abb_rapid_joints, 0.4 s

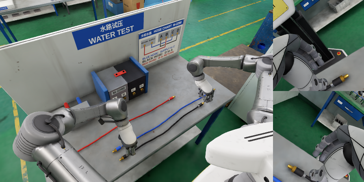R joints 77 85 -93 94 -71 105 19, 439 -463 102, 0 -7 -100, -100 -6 0, 29, tips 15 28 134, 26 73 135, 6 73 135, -11 44 71. L joints 106 46 -119 104 -40 74 51, 423 118 102, 0 7 -100, 100 0 0, 29, tips 15 -28 134, 26 -73 135, 6 -73 135, -11 -43 72. Torso joints 694. Base. Camera 126 238 876, 57 -36 -74, -54 -84 -1
T_ROB_R: MoveAbsJ [77.4,84.7,-92.5,93.5,-71.3,105.3,19.4], vmax, fine, tool0;
T_ROB_R: g_MoveTo 28.8;
T_ROB_R: Set_thumb [14.9,28.1,134.1];
T_ROB_R: Set_index [25.8,73.3,135.3];
T_ROB_R: Set_middle [6.4,73.0,134.9];
T_ROB_R: Set_ring [-10.6,43.7,71.2];
T_ROB_L: MoveAbsJ [105.8,45.5,-118.9,103.6,-39.9,73.8,50.7], vmax, fine, tool0;
T_ROB_L: g_MoveTo 29.0;
T_ROB_L: Set_thumb [14.8,-27.9,134.1];
T_ROB_L: Set_index [25.5,-73.3,135.2];
T_ROB_L: Set_middle [6.4,-73.0,135.5];
T_ROB_L: Set_ring [-10.6,-43.3,71.6];
Set_torso [693.9];
Set_base [0.0,0.0,0.0];

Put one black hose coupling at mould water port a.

T_ROB_R: MoveAbsJ [72.6,82.6,-93.5,90.3,-73.0,100.1,18.5], vmax, fine, tool0;
T_ROB_R: g_MoveTo 28.7;
T_ROB_R: Set_thumb [14.4,28.1,134.0];
T_ROB_R: Set_index [26.0,73.3,135.4];
T_ROB_R: Set_middle [6.4,73.1,134.9];
T_ROB_R: Set_ring [-10.6,43.9,71.2];
T_ROB_L: MoveAbsJ [101.1,43.8,-121.1,101.4,-42.1,69.9,50.0], vmax, fine, tool0;
T_ROB_L: g_MoveTo 29.3;
T_ROB_L: Set_thumb [14.7,-27.8,134.1];
T_ROB_L: Set_index [25.6,-72.7,135.3];
T_ROB_L: Set_middle [6.4,-73.1,135.6];
Set_torso [692.5];
